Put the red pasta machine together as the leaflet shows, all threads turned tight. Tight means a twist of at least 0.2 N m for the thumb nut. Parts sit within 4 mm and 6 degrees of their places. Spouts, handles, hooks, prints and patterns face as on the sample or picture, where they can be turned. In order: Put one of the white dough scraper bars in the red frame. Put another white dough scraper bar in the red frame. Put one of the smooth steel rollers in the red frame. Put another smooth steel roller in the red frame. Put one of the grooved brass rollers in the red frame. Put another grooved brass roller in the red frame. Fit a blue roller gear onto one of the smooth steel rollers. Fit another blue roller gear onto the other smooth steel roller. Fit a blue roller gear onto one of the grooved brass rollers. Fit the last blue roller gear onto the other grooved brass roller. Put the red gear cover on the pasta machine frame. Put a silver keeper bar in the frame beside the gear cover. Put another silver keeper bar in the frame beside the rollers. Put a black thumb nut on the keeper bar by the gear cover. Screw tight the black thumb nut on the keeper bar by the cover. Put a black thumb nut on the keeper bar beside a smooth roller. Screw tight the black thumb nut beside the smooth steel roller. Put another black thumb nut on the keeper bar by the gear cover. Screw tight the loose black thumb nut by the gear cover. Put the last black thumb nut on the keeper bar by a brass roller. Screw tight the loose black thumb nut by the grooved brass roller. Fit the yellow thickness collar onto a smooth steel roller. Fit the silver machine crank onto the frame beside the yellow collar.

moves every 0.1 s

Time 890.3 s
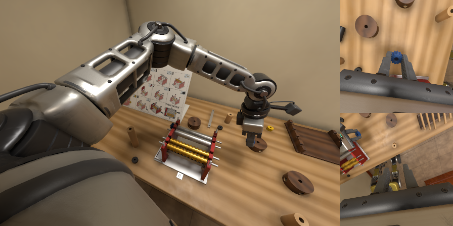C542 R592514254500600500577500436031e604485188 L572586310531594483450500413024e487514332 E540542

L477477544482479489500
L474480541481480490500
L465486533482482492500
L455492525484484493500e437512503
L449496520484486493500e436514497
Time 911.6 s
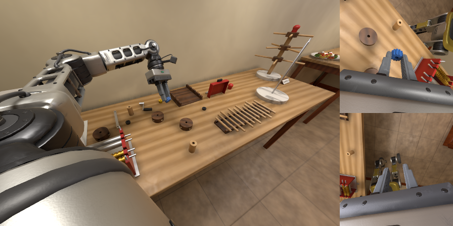C542 R592514255500600500577500436031e604485189 L496571351531578446444470423023e426531332 E540542

B500500581
B500500582
B500500583
B500500585
B500500586
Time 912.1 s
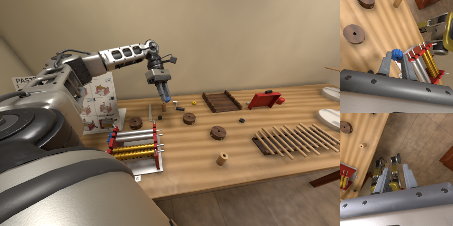C542 R592514255500600500577500436031e604485189 L496571351531578446444470423023e425531332 E540542

B500500585
B500500584
B500500583
B500500581
B500500579
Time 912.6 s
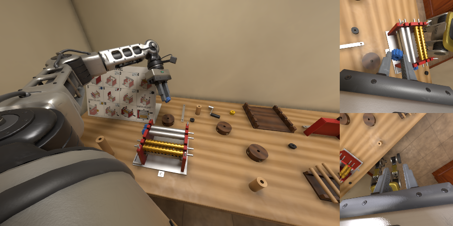C542 R592514255500600500577500436031e604485189 L496571351531578446444470423023e426531332 E540542

B500500576
B500500573
B500500569
R500500499 B500500564
B500500559
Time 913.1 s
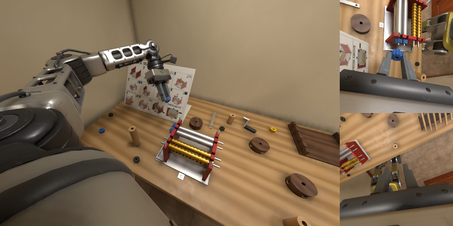C542 R592514255500600500577500436031e604485189 L496571351531578446444470423023e426531332 E540542

L501500500 B500500554
B500500549
B500500543
B500500536
B500500530
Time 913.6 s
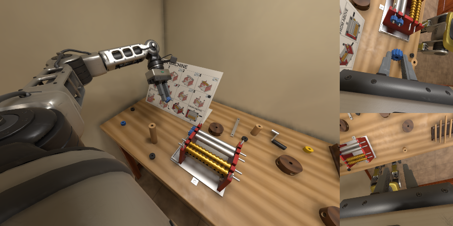C542 R592514255500600500577500436031e604485189 L496571351531578446443470423023e426531332 E540542

L501500500 B500500524
B500500517
R501500499 L501500500 B500500509
hold
hold
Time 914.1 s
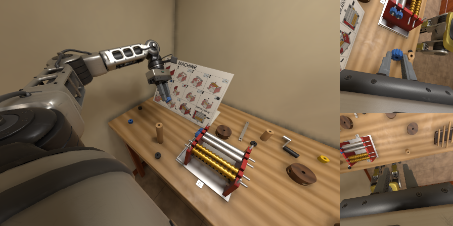C542 R592514255500600500577500436031e604485188 L497571351531578446443470423023e426531332 E540542

hold
hold
L502504494495498501500
L504509488489495502500
L506516481482493504500
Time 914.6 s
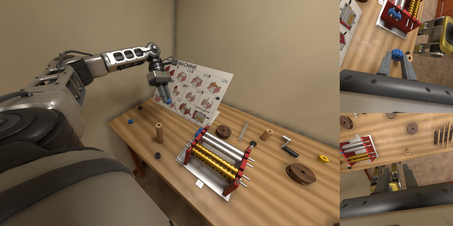C542 R592514255500600500577500436031e604486188 L497573349532574441447463424023e426532332 E540542

L508520475477492506500
L510521472474491507500
L510521471473492509500
L509522471472494510500
L509521472472495510500
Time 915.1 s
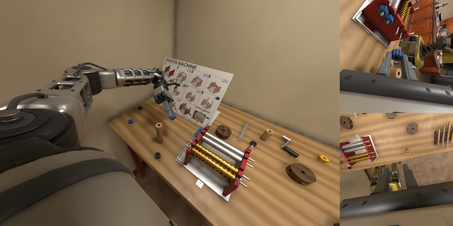C542 R592514255500600500577500436031e604486188 L502584334533545417465424445023e432540334 E540542

L510520473473496511500
L511518474475498511500
L516515474483499508500
L521513475492500504500e514510501
L520508480498500501500
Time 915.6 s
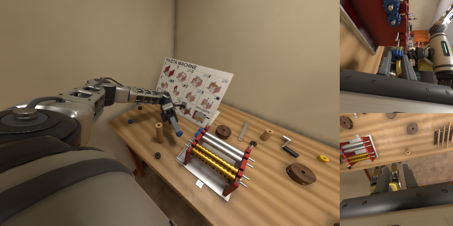C542 R592514255500600500577500436031e604486188 L509592321532517407480405476023e440550334 E540542

L514504487
L507502494
hold
hold
L500500500
hold
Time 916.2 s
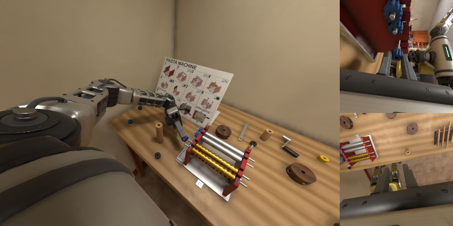C542 R592514255500600500577500436031e604485188 L514594316532517407480405476023e442551334 E540542

L501500498
L503500497
L504500496
L505500496
L504500496
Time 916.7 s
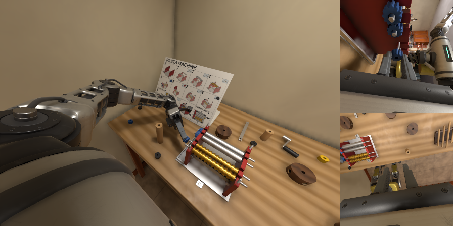C542 R592514255500600500577500436031e604485188 L515594315532517407480405476023e442551334 E540542

L506500495
L501500500
hold
L500500499
hold
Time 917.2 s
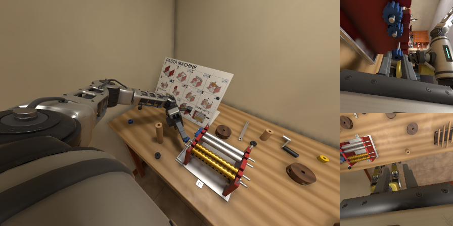C542 R592514255500600500577500436031e604485188 L515594315532517407480405476023e442552334 E540542

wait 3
L501500498
L502500498
L502500498499500500500
hold
L502500497
L503500498
hold
L502499497
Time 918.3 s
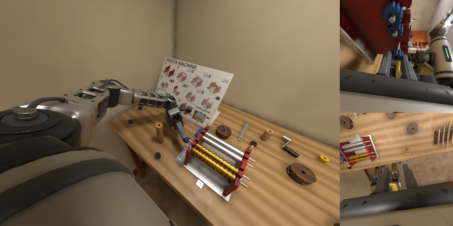C542 R592514255500600500577500436031e604485188 L515594315532516407480405477023e443552334 E540542

hold
L502499496
L502500496
L502501497
hold
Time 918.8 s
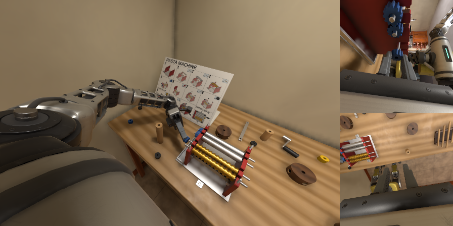C542 R592514255500600500577500436031e604485188 L515594315532516407480405477023e442552334 E540542

L503500498
L503501498
hold
L503500498
L504499498
L503499498
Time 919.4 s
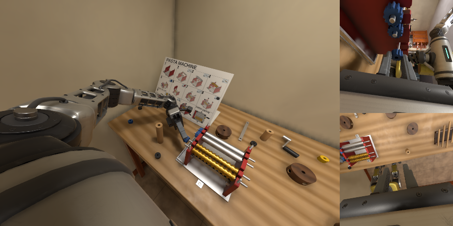C542 R592514254500600500577500436031e604485188 L516594315532516407480405477023e443552334 E540542

L503498498
L502497497
L502497496
L502497496
L501498496500500499500
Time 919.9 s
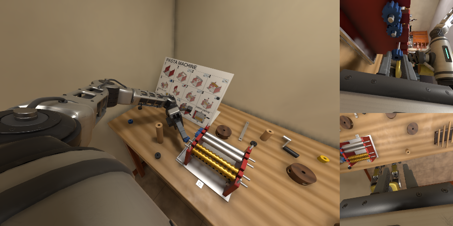C542 R592514254500600500577500436031e604485188 L515594315532517407481405476023e442551334 E540542

L501499496
L501500495
L501502495
L501502495
L501502496
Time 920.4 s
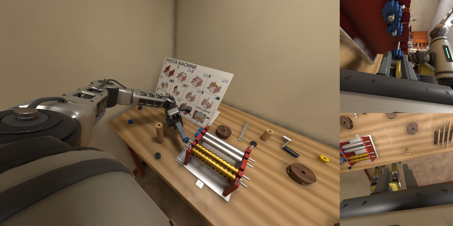C542 R592514255500600500577500436031e604485188 L515594315533516407480405476023e442552334 E540542

hold
L502503496
L503503497
L503503498
hold
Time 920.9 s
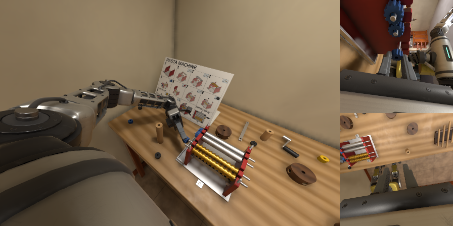C542 R592514255500600500577500436031e604485188 L515595315532516407480405477023e442552334 E540542

L504501499
hold
L504500499
L504499500
L504497500
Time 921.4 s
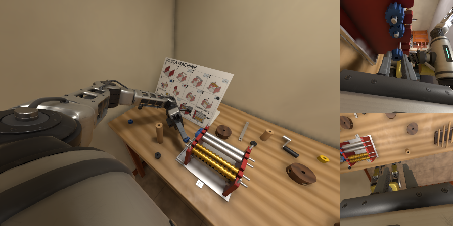C542 R592514254500600500577500436031e604485188 L516595315532516407480405476023e443552334 E540542

L504497499
L503499498
L503500497
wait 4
L502498497
L502497497
L503496497
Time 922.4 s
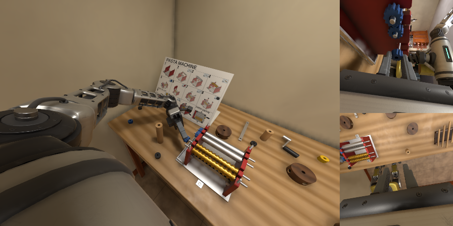C542 R592514255500600500577500436031e604485188 L516594315532517407480405476023e443552334 E540542

hold
L502497497
L502497496
L501497496
L501498495
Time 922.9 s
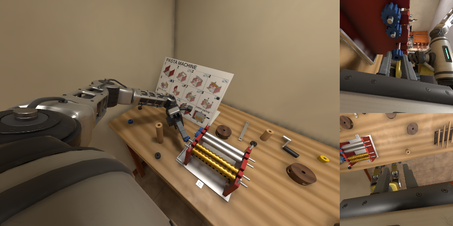C542 R592514254500600500577500436031e604485188 L516593315532517407480405476023e442551334 E540542

hold
L501499495
L500500494
L500501493
L500501494
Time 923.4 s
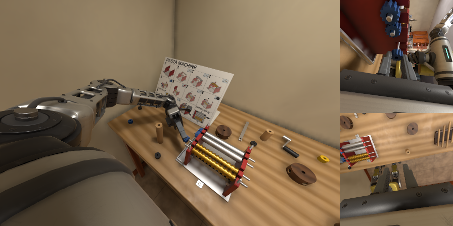C542 R592514255500600500577500436031e604485188 L515593315533517407480405476023e441551334 E540542

L500501494
L501501495
hold
L502501496
hold
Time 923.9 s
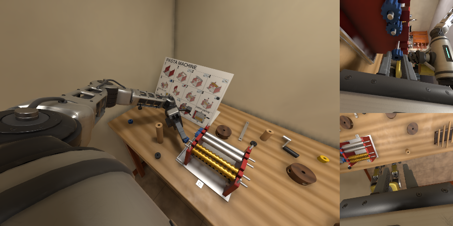C542 R592514255500600500577500436031e604485188 L515594314533516407480405476023e441552334 E540542

L502502496
L502503497
L503504497
L503504497
L503503498
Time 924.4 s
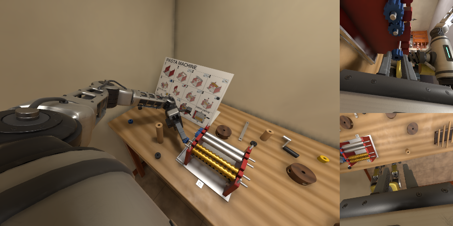C542 R592514255500600500577500436031e604485188 L515595314532516407479405477023e442552334 E540542

hold
L503501499
L504501499
hold
L504500499
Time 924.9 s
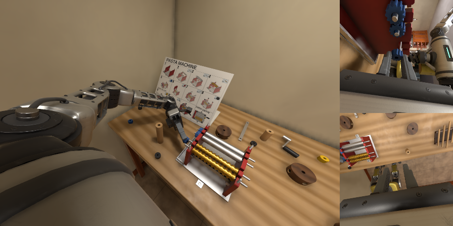C542 R592514254500600500577500436031e604485188 L515595315532516407480405477023e443553334 E540542

L504499500
L504499500
L504498500
L504498499
L504498499
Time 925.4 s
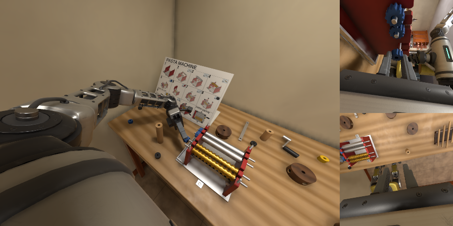C542 R592514255500600500577500436031e604485188 L516595315532517407480405476023e443553334 E540542

L504499498
hold
L503500498
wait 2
L503499498
L504499498
L504498498
L504497498
L504496498
L503496498
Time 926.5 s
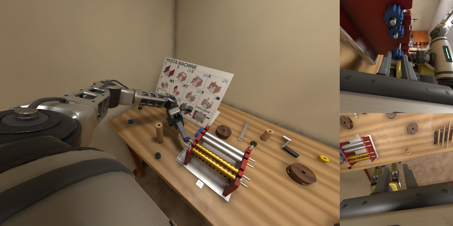C542 R592514254500600500577500436031e604485188 L516594316532517407480405476023e443552334 E540542

L503497498
hold
L503497497
L502497497
hold
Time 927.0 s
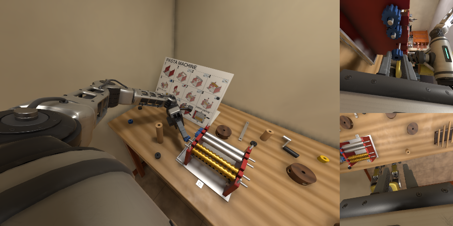C542 R592514255500600500577500436031e604485188 L516593316532517407480405476023e443552334 E540542

L502498496
hold
L502498496
L501498495
L500498494
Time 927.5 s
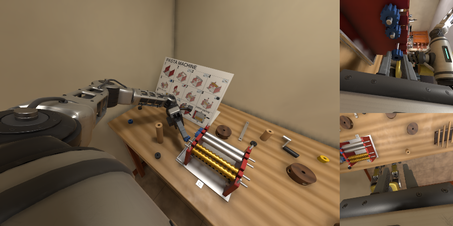C542 R592514254500600500577500436031e604485188 L516593315533517407480405476023e442552334 E540542

L502499497
hold
hold
L503500498
hold
L502499497
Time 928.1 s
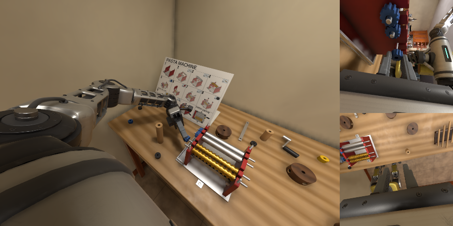C542 R592514255500600500577500436031e604485188 L516593315532517407480405476023e443552334 E540542

L502500496
L501500495
hold
L500501495
L499501494
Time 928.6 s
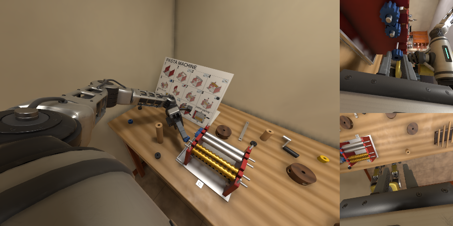C542 R592514255500600500577500436031e604485188 L515593315533517407480405476023e441552334 E540542

L500502493
hold
L501502495
hold
L501502495
